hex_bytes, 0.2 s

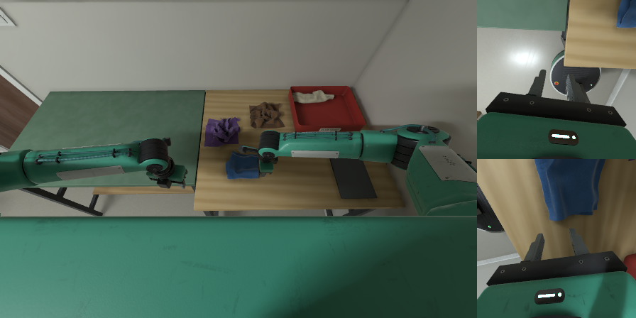R 102 712 365, 0 100 9, 0 -9 100, 51. L -227 638 260, -1 100 1, 99 1 -13, 41. Base. Head 0 60. Camera 815, 0 87 50, 100 0 0

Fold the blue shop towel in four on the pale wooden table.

81E80481D80380F8008A588289A82F7E883593B9FC800800800800800
